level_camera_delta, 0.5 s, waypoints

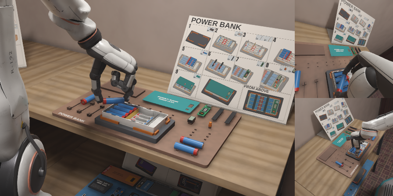R -83 440 935, -7 100 4, 95 5 31, 39, tips 21 25 177, 22 107 178, 9 63 90, -14 60 80, -31 59 73. Camera 527, 2 43 90, 100 -4 0

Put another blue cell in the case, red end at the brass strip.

R558502447494577507485t500510499i501490499m500500500r500500500l501500501
